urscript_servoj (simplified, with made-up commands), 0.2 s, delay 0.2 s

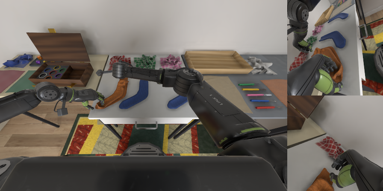R joints 76 -6 -90 69 27 -69 77, 588 150 833, 25 4 -97, 95 16 26, 15, tips 16 33 123, 21 63 125, 4 64 125, -12 63 121, -27 64 109. L joints 46 84 -63 124 92 -43 -24, 363 271 805, 1 -1 -100, -55 83 -1, 40, tips 15 -19 124, 21 -75 125, 4 -75 125, -13 -75 122, -28 -76 109. Torso joints 331. Base. Head 0 55. Camera 94 3 1292, 57 0 -82, 0 -100 0
right: servoj([1.3340, -0.1004, -1.5705, 1.1989, 0.4638, -1.1990, 1.3484])
right: rq_move(215)
right: set_thumb([0.016, 0.033, 0.123])
right: set_index([0.021, 0.063, 0.125])
right: set_middle([0.004, 0.064, 0.125])
right: set_ring([-0.012, 0.063, 0.121])
right: set_little([-0.027, 0.064, 0.109])
left: servoj([0.8075, 1.4678, -1.1035, 2.1557, 1.5986, -0.7518, -0.4225])
left: rq_move(148)
left: set_thumb([0.015, -0.019, 0.124])
left: set_index([0.021, -0.075, 0.125])
left: set_middle([0.004, -0.075, 0.125])
left: set_ring([-0.013, -0.075, 0.122])
left: set_little([-0.028, -0.076, 0.109])
set_torso([0.331])
set_base([0.000, 0.000, 0.0000])
set_head([-0.0017, 0.9607])

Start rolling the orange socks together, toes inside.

right: servoj([1.2952, -0.0843, -1.6180, 1.2332, 0.3227, -1.1736, 1.4417])
right: rq_move(198)
right: set_thumb([0.015, 0.028, 0.124])
right: set_index([0.021, 0.065, 0.125])
right: set_middle([0.004, 0.065, 0.125])
right: set_ring([-0.012, 0.066, 0.122])
right: set_little([-0.027, 0.067, 0.109])
left: servoj([0.7993, 1.4599, -1.1100, 2.1478, 1.5880, -0.7415, -0.4247])
left: rq_move(147)
left: set_thumb([0.015, -0.019, 0.125])
left: set_index([0.021, -0.074, 0.125])
left: set_middle([0.004, -0.074, 0.125])
left: set_ring([-0.013, -0.075, 0.121])
left: set_little([-0.027, -0.076, 0.109])
set_base([0.000, 0.000, -0.0003])
set_head([-0.0045, 0.9608])
